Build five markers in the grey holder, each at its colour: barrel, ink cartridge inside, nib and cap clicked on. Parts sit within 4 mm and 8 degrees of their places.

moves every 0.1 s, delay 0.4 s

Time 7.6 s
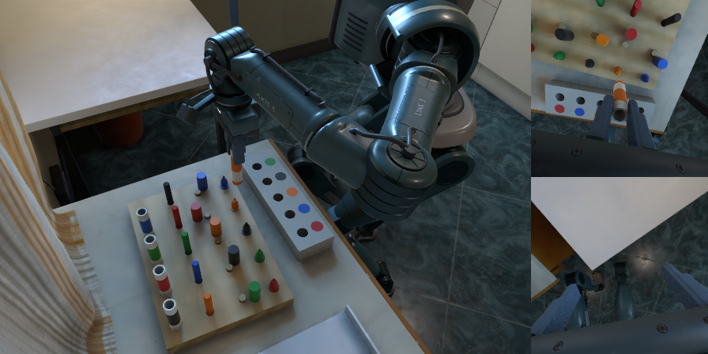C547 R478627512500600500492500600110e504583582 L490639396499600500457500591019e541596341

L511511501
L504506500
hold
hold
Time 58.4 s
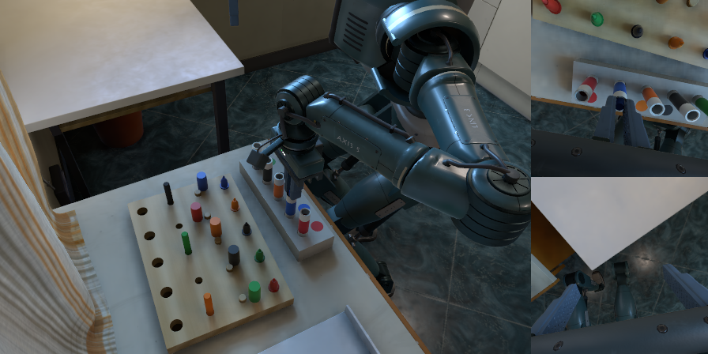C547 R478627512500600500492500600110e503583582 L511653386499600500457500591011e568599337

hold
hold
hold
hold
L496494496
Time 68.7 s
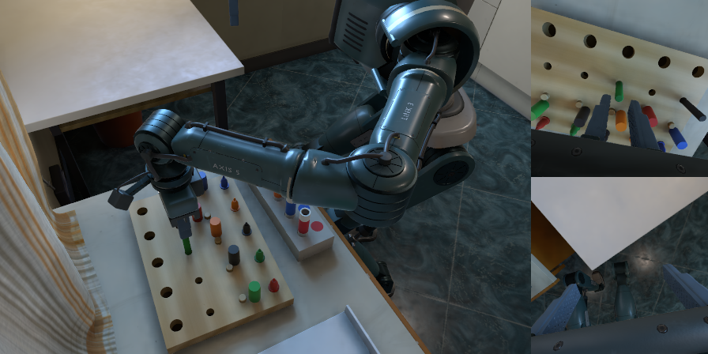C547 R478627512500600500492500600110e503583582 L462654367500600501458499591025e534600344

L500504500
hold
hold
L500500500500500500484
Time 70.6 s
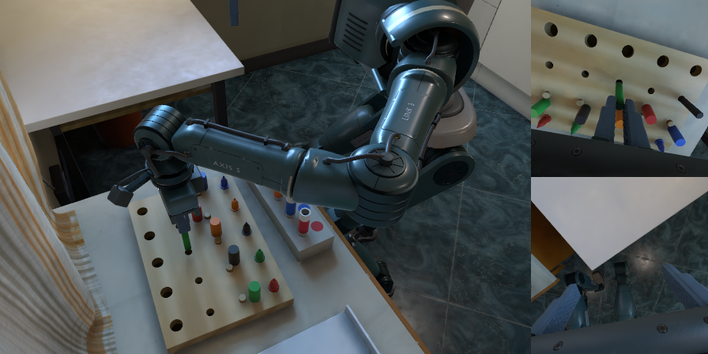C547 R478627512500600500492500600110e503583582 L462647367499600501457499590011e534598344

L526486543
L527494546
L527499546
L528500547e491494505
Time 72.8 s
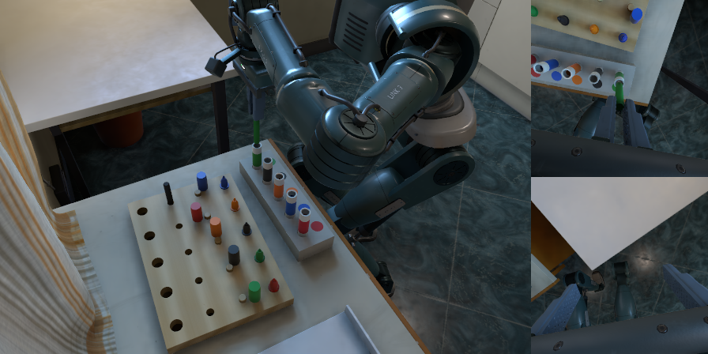C547 R478627512500600500492500600110e503583582 L494634420499600500458500591011e522591351

L500531500
L501524500
L501515500
L500507500
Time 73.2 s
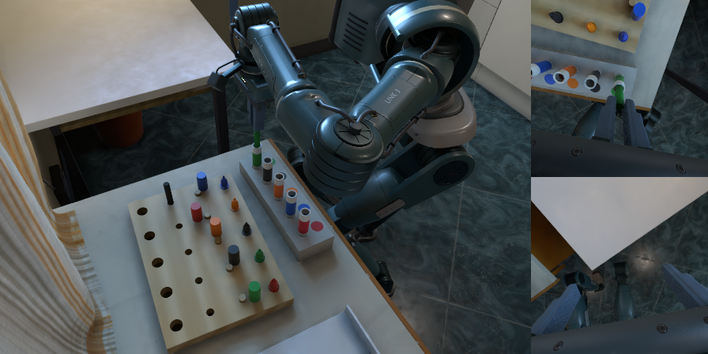C547 R478627512500600500492500600110e503583582 L494644420499600500458500591011e523595351

hold
hold
hold
L500500500500500500509
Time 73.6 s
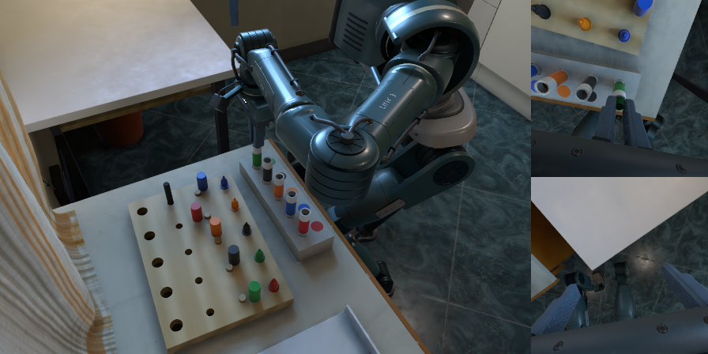C547 R478627512500600500492500600110e503583582 L494653420499600500458500591011e523598350

hold
hold
hold
hold
hold
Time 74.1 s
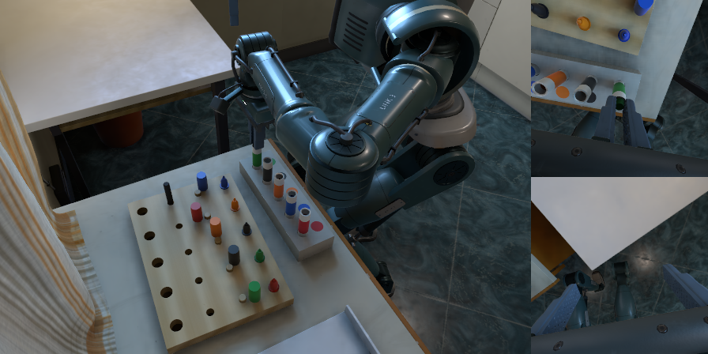C547 R478627512500600500492500600110e503583582 L494653420499600500458500591018e523598350

L497495498
L491489495500500500505
L479487490
L468489484
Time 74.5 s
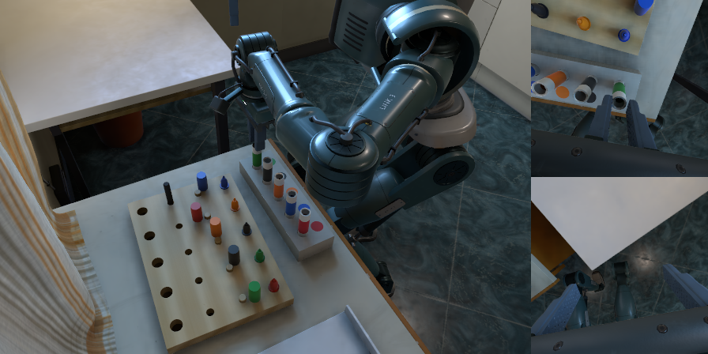C547 R478627512500600500492500600110e503583582 L494653420499600500458500591020e523598350

L460494479
L456498478
L455502477e492499506
L456504477e491498507
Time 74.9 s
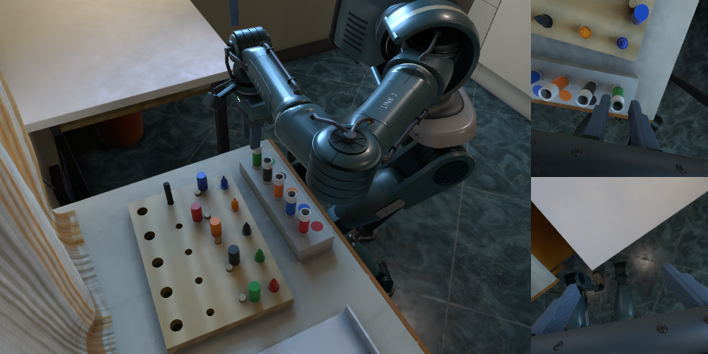C547 R478627512499600500492500600110e503583582 L488649417499600500458500591025e523597350

L456505477
L457507478
L463509481
L471511486
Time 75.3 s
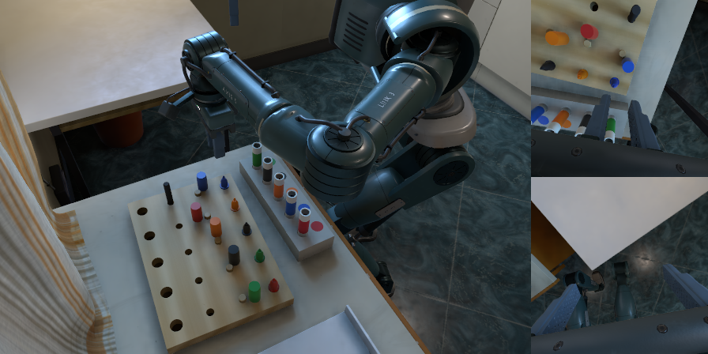C547 R478627512500600500492500600110e504583582 L469648407500600501458500591025e520596352

L481510491
L490509495
L496505498
hold
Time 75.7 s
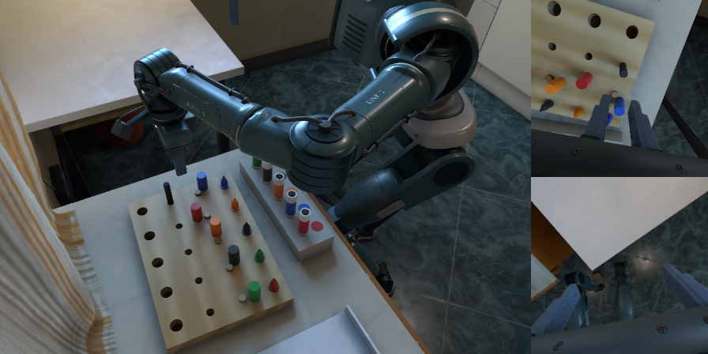C547 R478627512499600500492500600110e504583582 L453651399500600501458499591025e514598357

hold
L500507500
L500515500
L501515500
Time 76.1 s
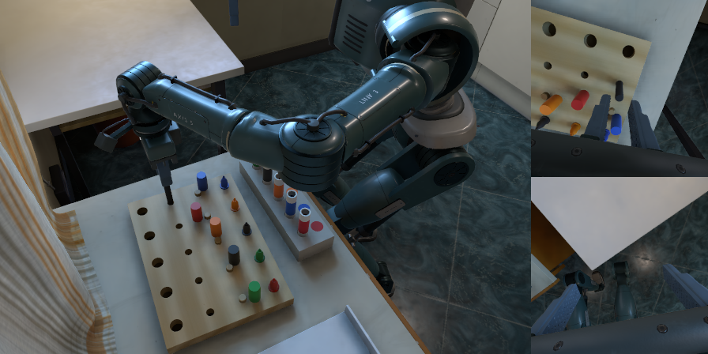C547 R478627512500600500492500600110e504583582 L449654397500600501458499591025e513599358

L501510500
hold
L500502500
hold
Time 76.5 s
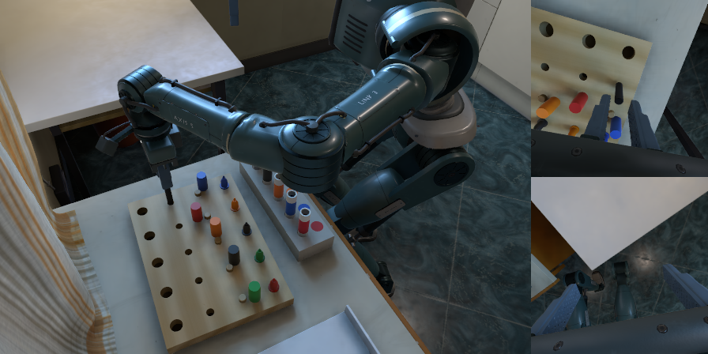C547 R478627512500600500492500600110e504583582 L449658397500600501458499591025e513601358

L500500500500500500484
hold
hold
hold
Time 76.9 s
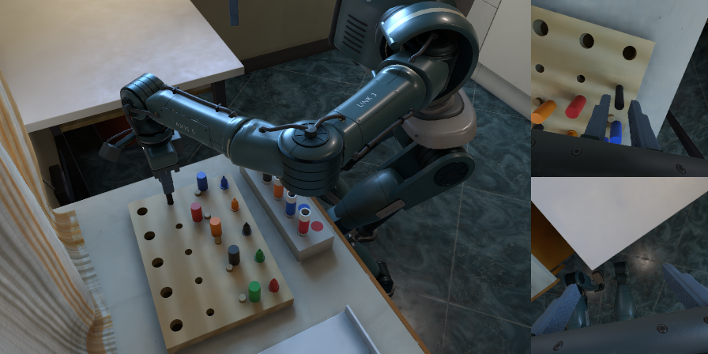C547 R478627512500600500492500600110e504583582 L449660397500600501458499591025e513602358

hold
hold
hold
hold
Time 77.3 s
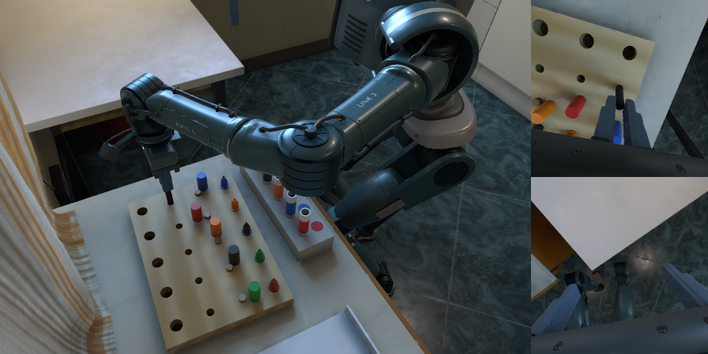C547 R478627512500600500492500600110e504583582 L449659397500600501458499591011e513602358

L500493500
L500483500
L501468501
L505457502
L517455504
L529460507e513482490
L539469509e520486485
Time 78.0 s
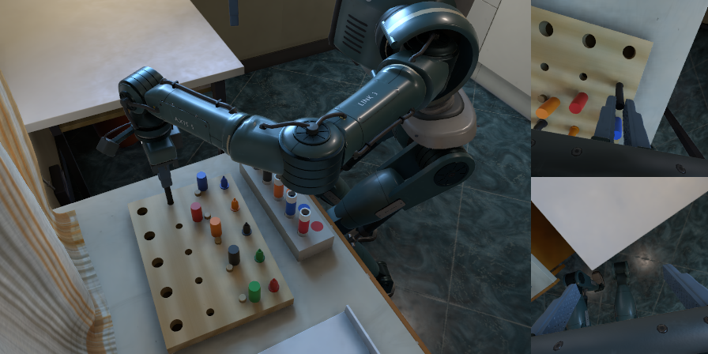C547 R478627512500600500492500600110e504583582 L449652397500600501458499591011e514599358

L546477511e521491485
L549485512e522494485
L551490512
L553495512
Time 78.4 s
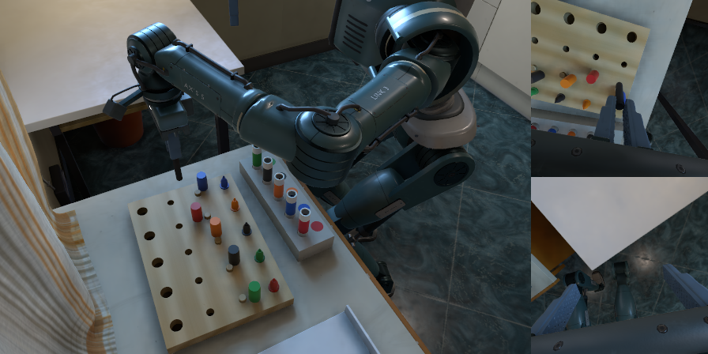C547 R478627512500600500492500600110e504583582 L460635400499600500458499591011e519592353

L552500512
L546502511
L538502509
L526503507
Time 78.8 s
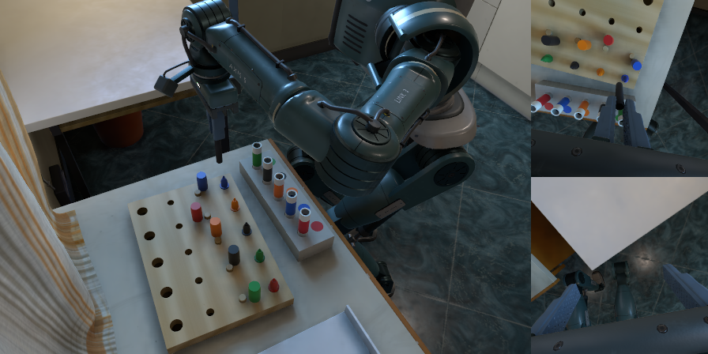C547 R478627512500600500492500600110e504583582 L481631404499600500458500591011e529591347

L516503505
L507503502
hold
hold
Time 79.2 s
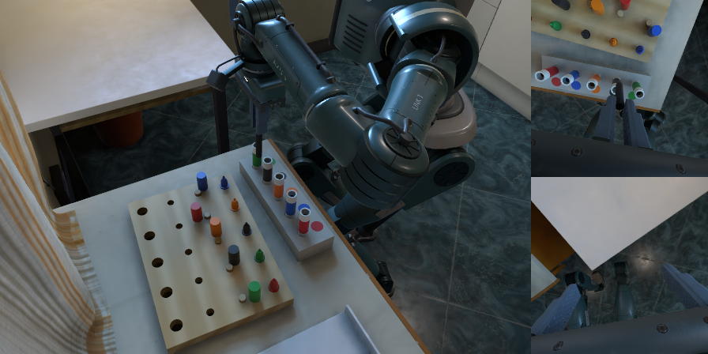C547 R478627512500600500492500600110e504583582 L498631408499600500458500591011e535592344

L500500500
hold
L501504501
L501508501
L500510500
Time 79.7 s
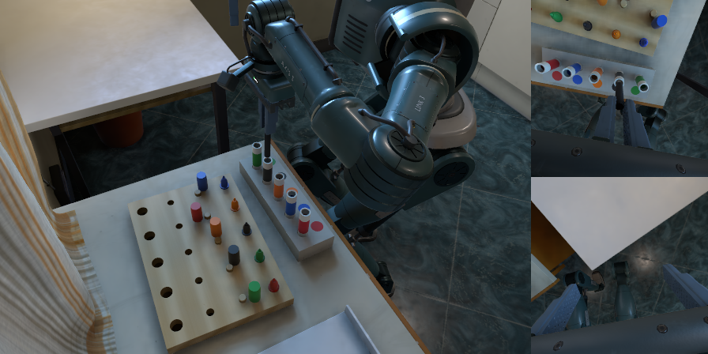C547 R478627512500600500492500600110e504583582 L499632409499600500458500591011e535592344

L500511500
L500519500
L500528500
L500532500
L500531500e501508500
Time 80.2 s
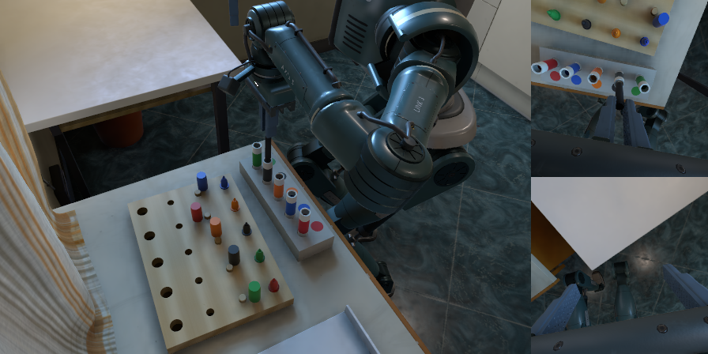C547 R478627512500600500492500600110e504583582 L500635409499600500458500591011e536593344

L500524500
L500515500
L501507500
hold
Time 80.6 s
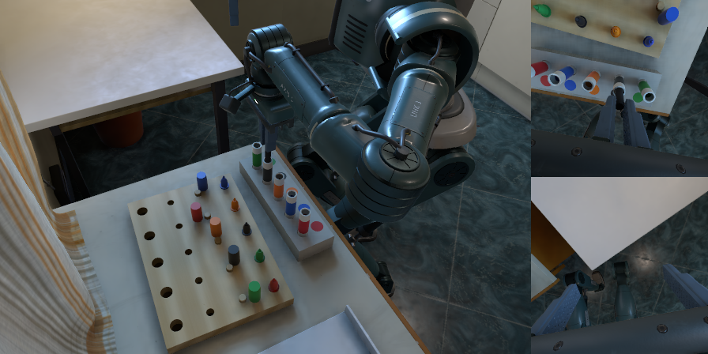C547 R478627512500600500492500600110e504583582 L500647409500600500458500591011e536598343

L500500500
hold
L500500500500500500509
hold
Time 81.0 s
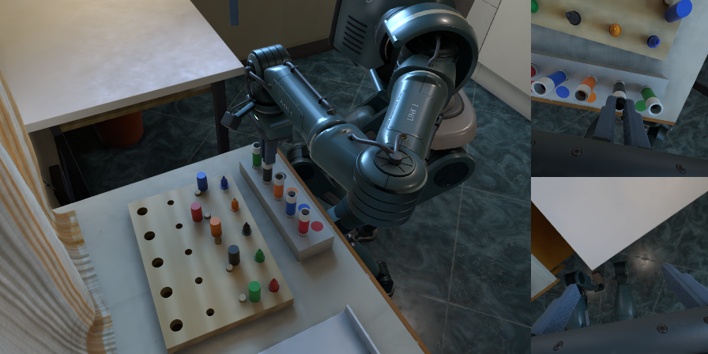C547 R478627512500600500492500600110e504584582 L500653409499600500458500591011e536599343

hold
hold
hold
hold
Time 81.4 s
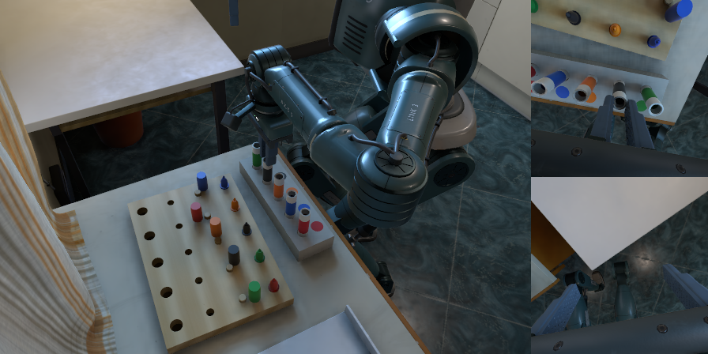C547 R478627512500600500492500600110e504584582 L500653409499600500458500591020e536599343

hold
hold
hold
L497495497500500500508e500494501
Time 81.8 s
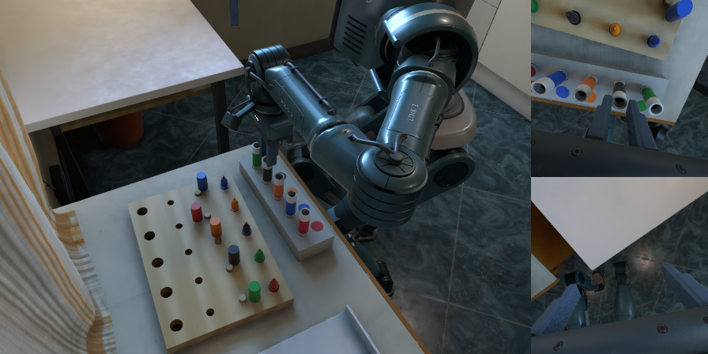C547 R478627512500600500492500600110e504584582 L500653409499600500458500591020e536599343

L493491494
L483493485
L474499476
L469509472
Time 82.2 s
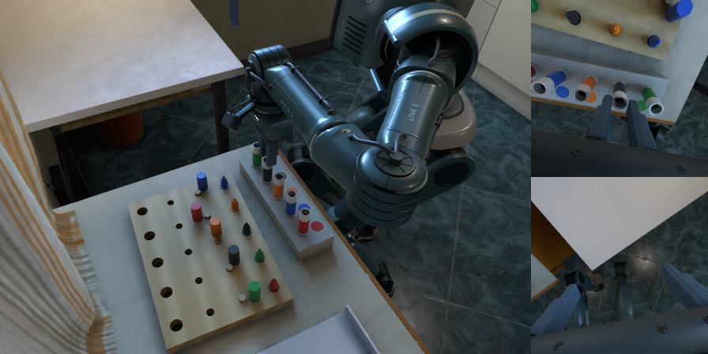C547 R478626512500600500492500600110e503583582 L499652409499600500458500591026e536598343

L471519473
L478525480500500500500
L487525487
L494520494
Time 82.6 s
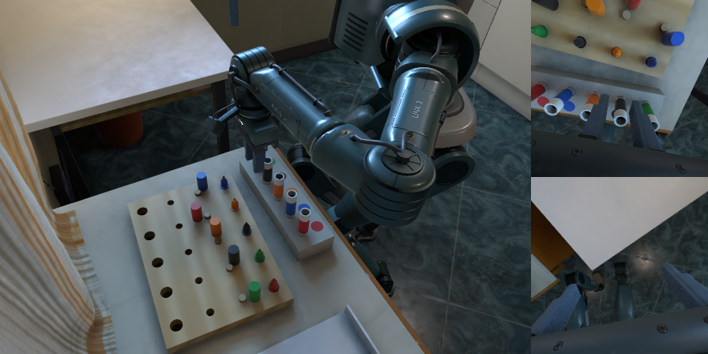C547 R478627512500600500492500600110e503583582 L490652400500600500458500591028e538598342

L498513498
L499506500
hold
L500500500
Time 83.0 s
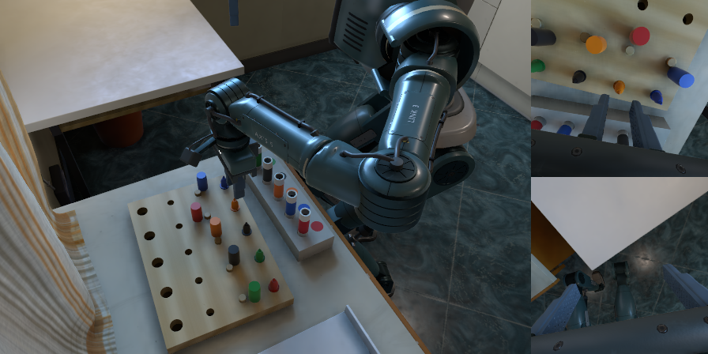C547 R478627512500600500492500600110e503583582 L483661394500600501458500591028e538601342

hold
L500501500
L500507499
L499514499
L499517499
L500516500
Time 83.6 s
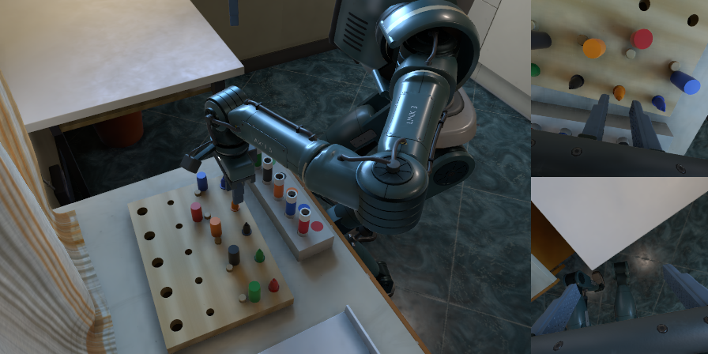C547 R478627512500600500492500600110e503583582 L483663394500600500458500591028e538602342

L500513500
L500508500
L500504500
hold
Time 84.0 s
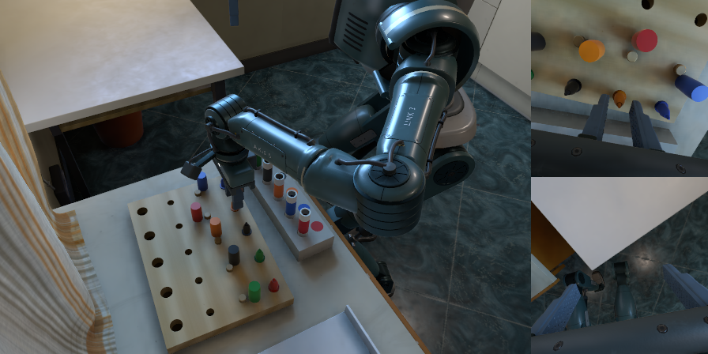C547 R478627512500600500492500600110e503583582 L482669393500600500457500590028e537604343

hold
L500500500500500500479
hold
hold
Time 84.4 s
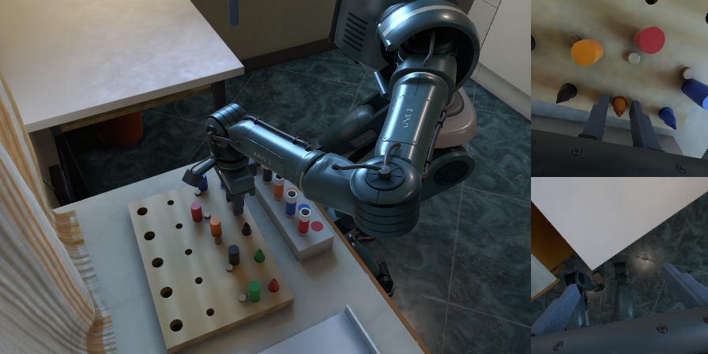C547 R478627512500600500492500600110e503583582 L482672393500600500457499590028e537604343

hold
hold
hold
hold
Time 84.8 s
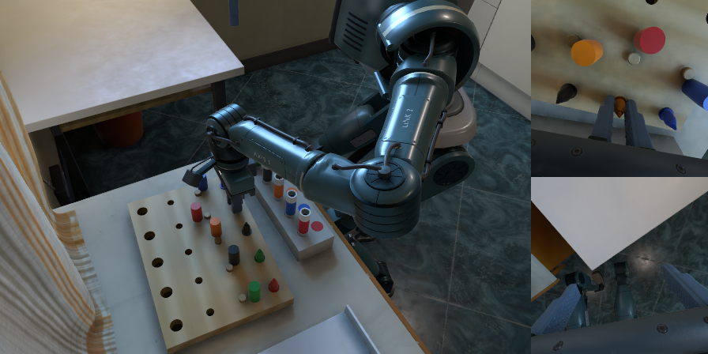C547 R478627512500600500492500600110e503583582 L482672393500600500457499590014e537604343

hold
L500491500
L501479501e501490499
L506465502
L513455503
L524453504
L534458506
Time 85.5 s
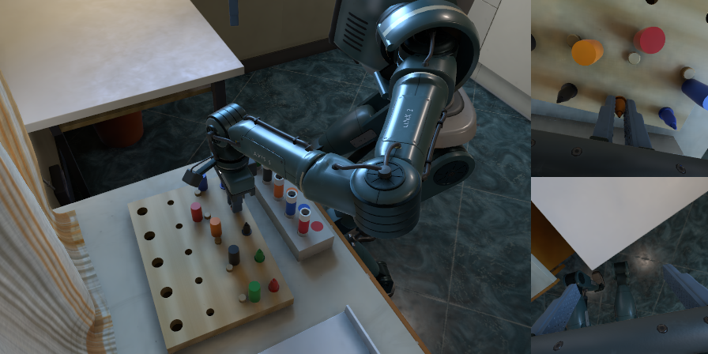C547 R478627512500600500492500600110e503583582 L482669393500600500457499590013e538603342

L540471507
L539485507
L528497505
L517503504
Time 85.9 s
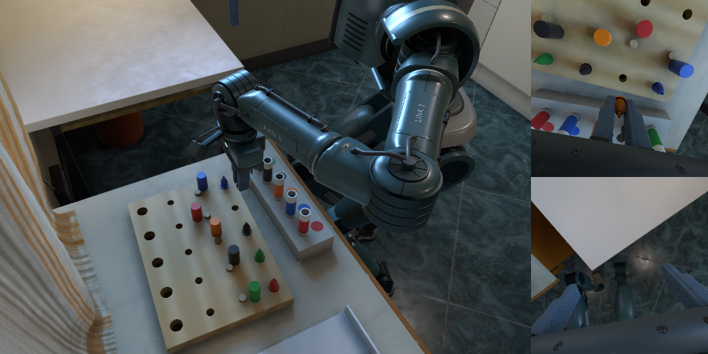C547 R478627512500600500492500600110e503583582 L490651395499600500458499591013e544598340

L508504502
hold
hold
hold
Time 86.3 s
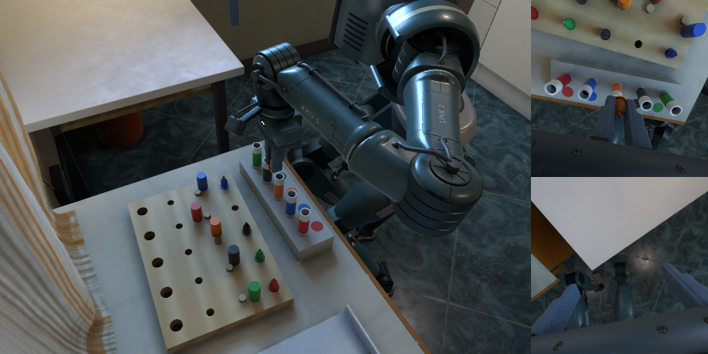C547 R478627512500600500492500600110e503583582 L504646397499600500458500591013e551597338

L500505500
L500509500
L500510500
L500509499
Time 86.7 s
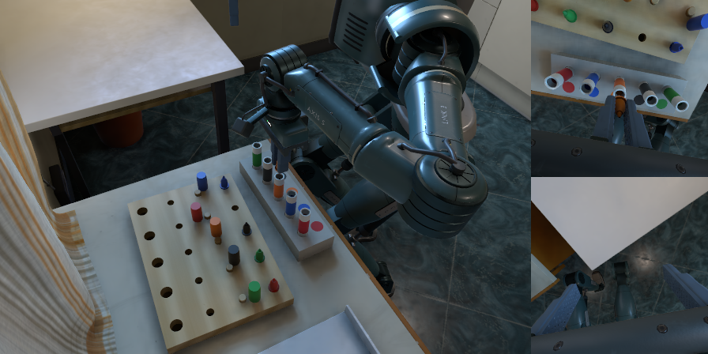C547 R478627512500600500492500600110e503583582 L505646397500600500458500591013e552598338

L500508500
L500507500
L500507500
L500507500
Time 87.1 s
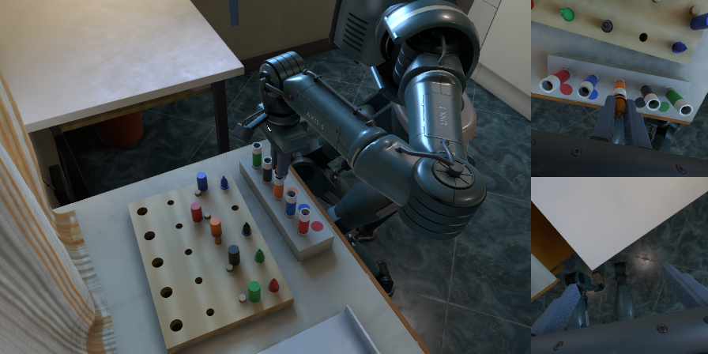C547 R478627512500600500492500600110e503583582 L505650397500600500458500591013e552598338

L500509499
L500511499
hold
hold
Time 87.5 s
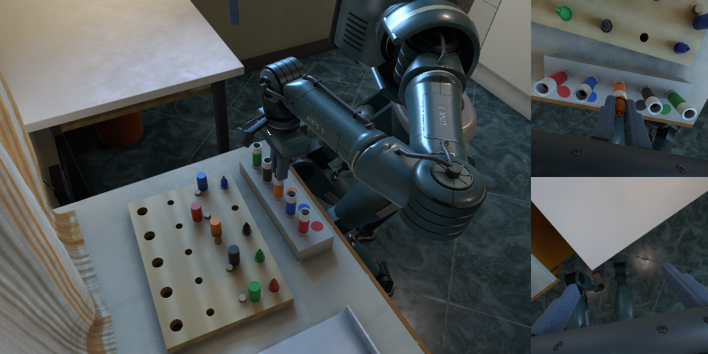C547 R478626512499600500492500600110e503583582 L505652398499600500458500591013e552599338

hold
L501505500
L502501500500500499511
hold
L501501500
hold
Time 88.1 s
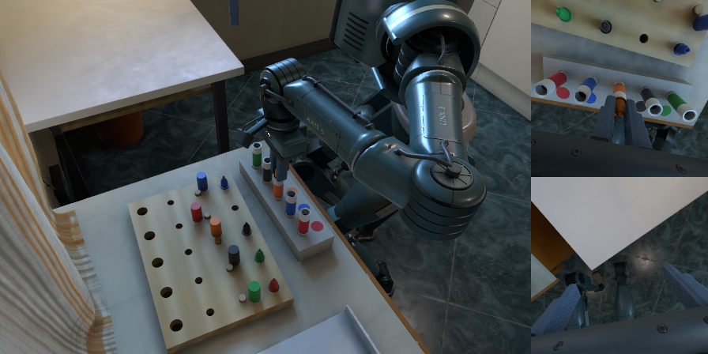C547 R478627512499600500492500600110e503583582 L505652397499600500458500591013e552599338

hold
hold
hold
L500491500
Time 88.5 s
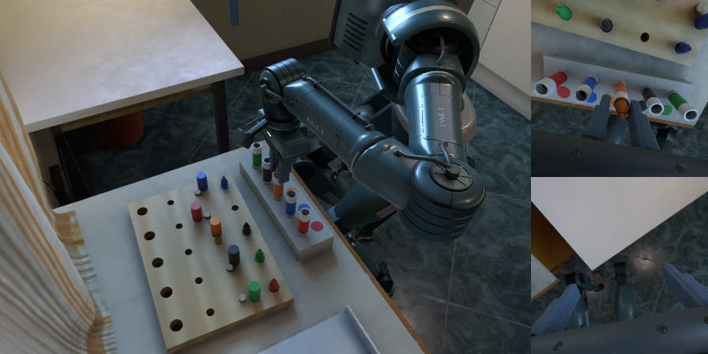C547 R478627512500600500492500600110e503583582 L505653397499600500458500591024e552599338

L499481499500500500504
L493472493
L487470485
L477482474
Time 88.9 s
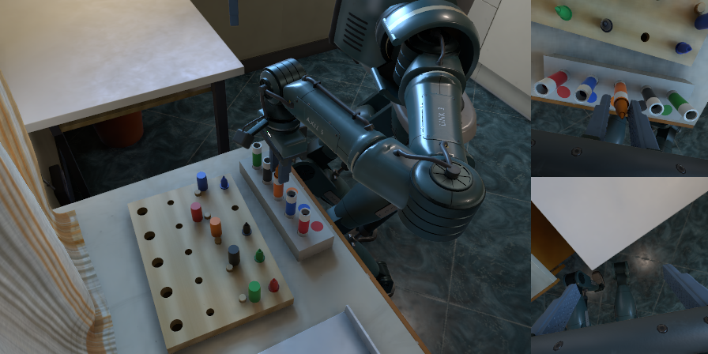C547 R478627512500600500492500600110e503583582 L505652397500600500458500591024e552599338

L471501465
L472524466
L478539472e502505499
L486545482e501505499
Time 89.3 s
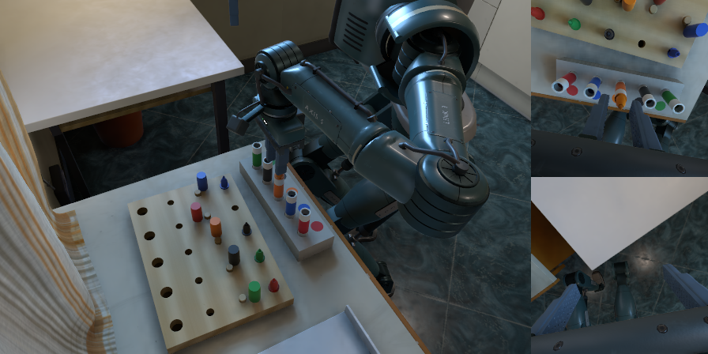C547 R478627512500600500492500600110e503583582 L501641393499600500458500591028e552597338

L492541490e498506500
L496531496e499506500
L499519498e500502499
L501509500
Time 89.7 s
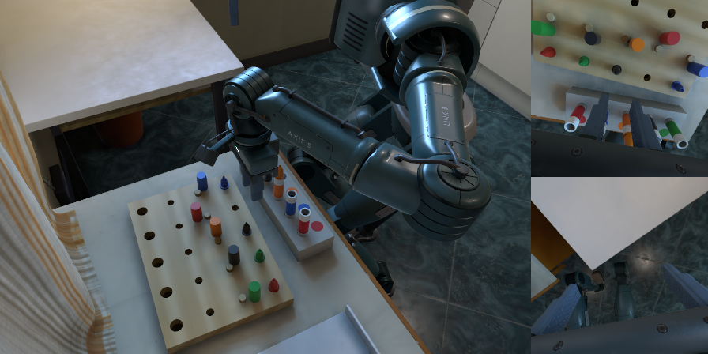C547 R478626512499600500492500600110e503582582 L491651380500600500457500590028e553599338

L500503500
hold
hold
L500507500
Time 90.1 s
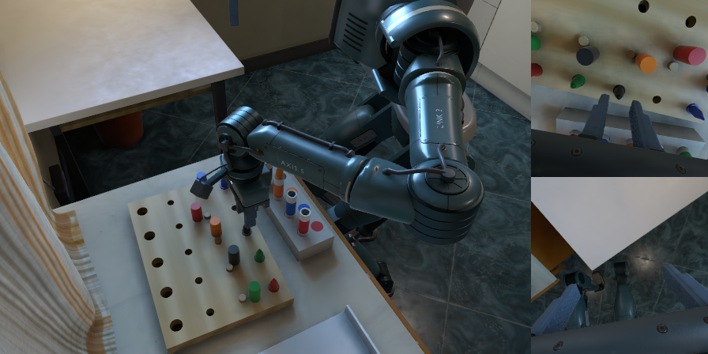C547 R478627512500600500492500600110e503583582 L489663378500600500458500591028e553600338

L500514500
L500517500
L500516499
L500512500
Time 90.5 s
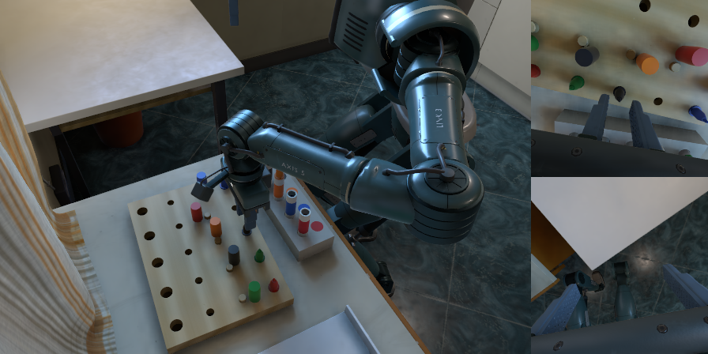C547 R478627512500600500492500600110e503583582 L489663378500600500458500591028e552601338

L500508500
hold
hold
hold
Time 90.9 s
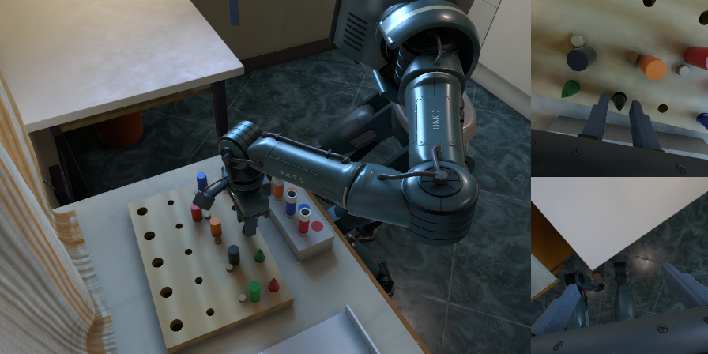C547 R478627512500600500492500600110e503583582 L489670378500600500457500591028e552602338

L500500500500500500479
hold
hold
hold
hold
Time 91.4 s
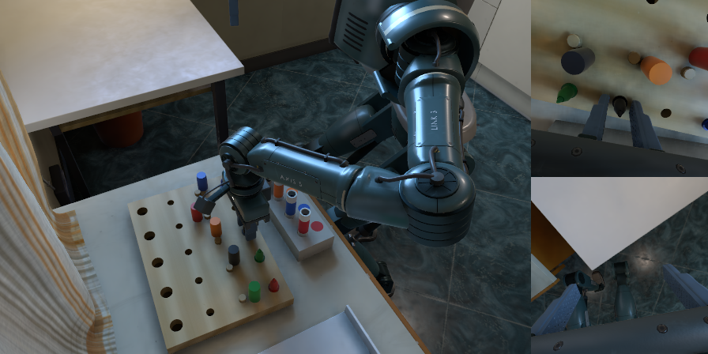C547 R478627512500600500492500600110e503583582 L489672378500600500457500591028e551602338

hold
hold
hold
L500492500
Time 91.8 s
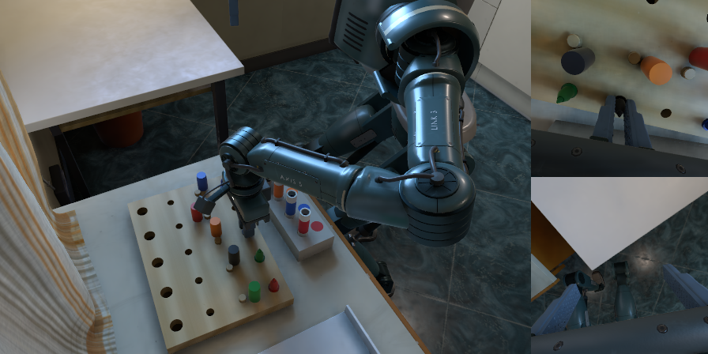C547 R478627512500600500492500600110e503583582 L489672378500600500457500590013e551602338

L500481501
L501467506
L503458511
L507455521
L510459530
L513469540
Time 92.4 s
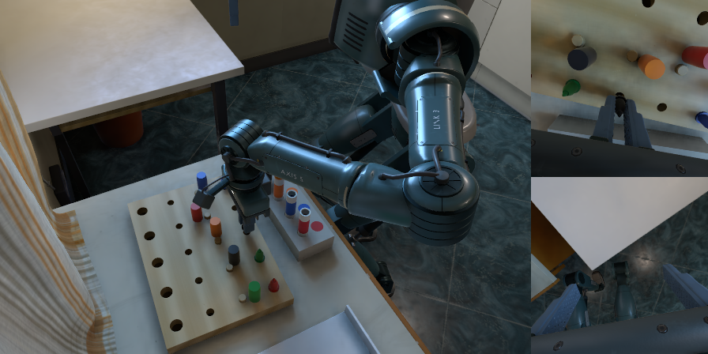C547 R478627512500600500492500600110e503583582 L489664379500600500458500591013e552601338

L515481545e476490507
L515492543e475493507
L513499537e476497508
L510504527e481500507
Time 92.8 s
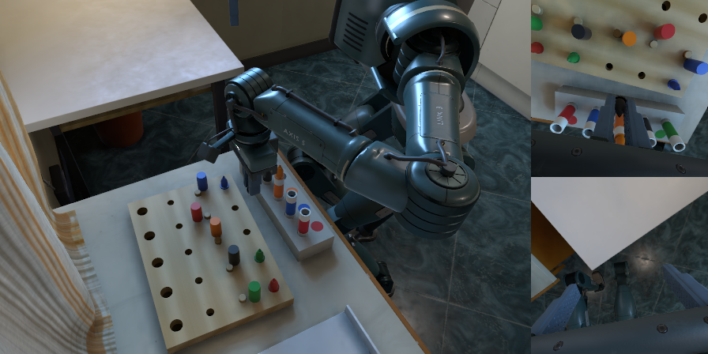C547 R478627512500600500492500600110e503583582 L494647391499600500457500591013e548598339

L505505516e489499504
L502503507
L501501502
hold
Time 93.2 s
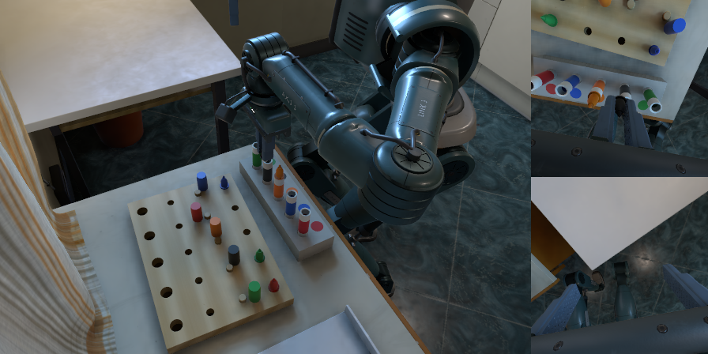C547 R478627512500600500492500600110e503583582 L499646407499600499458500591013e538596342

L500500500
L500501500
L500504500
L500508500
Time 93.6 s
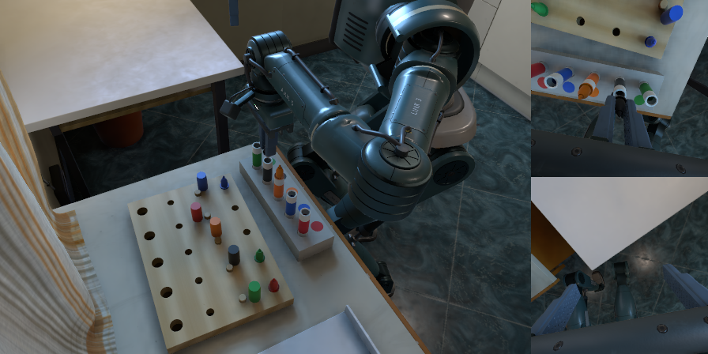C547 R478627512500600500492500600110e503583582 L500647409500600500458500591013e536596343

L500510500
L500510500
L500508500
L500507500
L500506500
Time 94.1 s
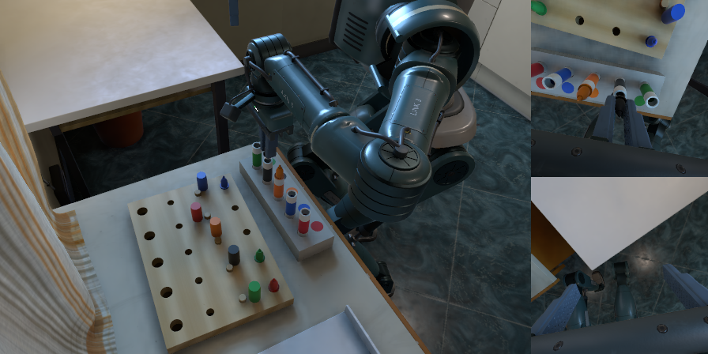C547 R478627512500600500492500600110e503583582 L500649409500600500458500591013e536597343

L500507500
L500509499
L501511499
hold
